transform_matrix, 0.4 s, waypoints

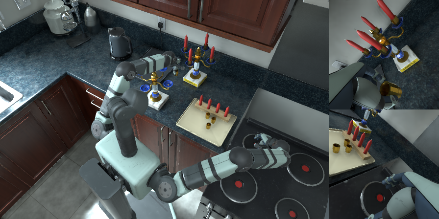R 581 -366 150, -12 23 -97, 90 44 0, 74, tips 12 -4 104, 20 83 105, 5 83 105, -8 34 55. L 643 246 251, 0 0 -100, -93 -36 0, 15, tips 13 -19 105, 13 -55 105, 5 -38 53, -8 -36 47. Base. Camera -175 -429 1212, 45 43 -78, 68 -74 -1
right matrix: -0.420 0.900 -0.115 0.581 0.870 0.435 0.231 -0.366 0.258 -0.004 -0.966 0.150; gripper: 0.074; thumb: 0.012 -0.004 0.104; index: 0.020 0.083 0.105; middle: 0.005 0.083 0.105; ring: -0.008 0.034 0.055
left matrix: 0.358 -0.934 -0.001 0.643 -0.934 -0.358 0.003 0.246 -0.003 0.000 -1.000 0.251; gripper: 0.015; thumb: 0.013 -0.019 0.105; index: 0.013 -0.055 0.105; middle: 0.005 -0.038 0.053; ring: -0.008 -0.036 0.047
base: 0.000 0.000 0.000

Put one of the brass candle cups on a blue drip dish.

right matrix: -0.420 0.900 -0.115 0.580 0.870 0.435 0.230 -0.366 0.258 -0.004 -0.966 0.150; thumb: 0.012 -0.005 0.105; index: 0.020 0.082 0.105
left matrix: 0.578 -0.816 -0.005 0.635 -0.816 -0.578 0.009 0.333 -0.010 -0.001 -1.000 0.280; gripper: 0.000; thumb: 0.014 -0.030 0.102; index: 0.014 -0.044 0.102; ring: -0.008 -0.035 0.048
